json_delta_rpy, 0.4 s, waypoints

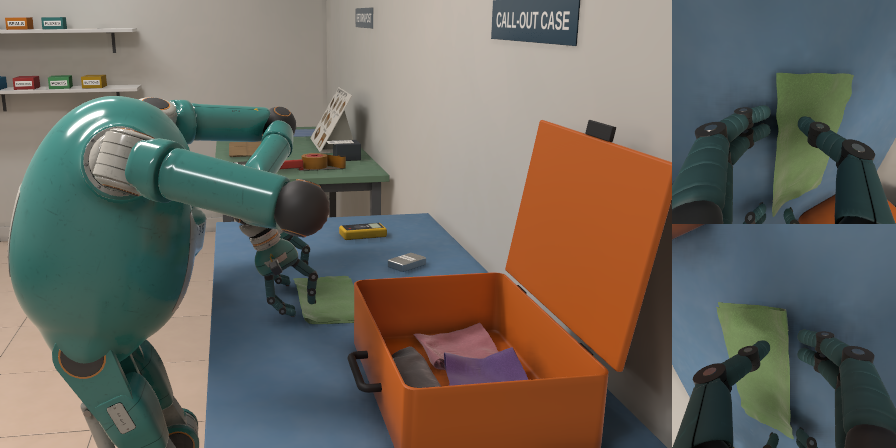R 351 -100 835, 42 -2 -91, -91 1 -43, 30, tips 0 -24 145, 12 23 146, -12 23 146. L 355 84 836, 42 0 -91, 91 1 42, 30, tips 0 24 145, 12 -23 147, -12 -23 146. Base. Camera 215 -1559 1419, 14 95 -27, 99 -15 -1

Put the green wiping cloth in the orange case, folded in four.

{"right": {"position": {"x": -6.3, "y": 2.4, "z": 33.7}, "rotation": {"roll": -0.3, "pitch": 5.5, "yaw": 1.8}, "thumb": {"thumb_x": 0.0, "thumb_y": 0.1, "thumb_z": 0.1}, "index": {"index_x": 0.0, "index_y": 0.3, "index_z": -0.1}, "middle": {"middle_x": 0.0, "middle_y": -0.1, "middle_z": 0.1}}, "left": {"position": {"x": -4.9, "y": 2.3, "z": 34.5}, "rotation": {"roll": -0.2, "pitch": 5.2, "yaw": -0.3}, "thumb": {"thumb_x": 0.0, "thumb_y": 0.7, "thumb_z": -0.1}, "index": {"index_x": 0.0, "index_y": 0.3, "index_z": -0.1}, "middle": {"middle_x": 0.0, "middle_y": -0.1, "middle_z": -0.1}}, "base": {"forward": 0.0, "left": 0.1, "turn_left": 0.0}}
